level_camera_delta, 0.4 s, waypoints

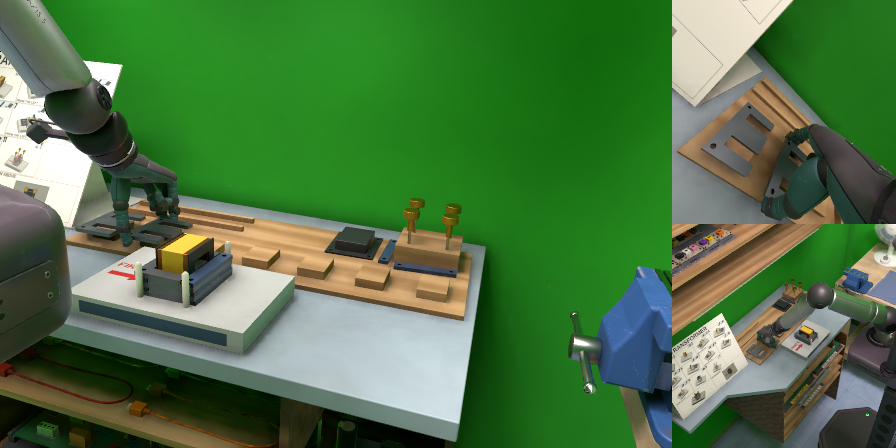R -282 328 820, 12 99 -4, 28 1 96, 91, tips 17 1 124, 21 109 123, 3 106 125, -10 40 66, -21 39 60. Base. Camera 361, 2 34 94, 100 -6 0

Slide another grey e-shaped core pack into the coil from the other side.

R521428480499537500485t500522499i500489504m501486501r500499500l500500500 B500500500
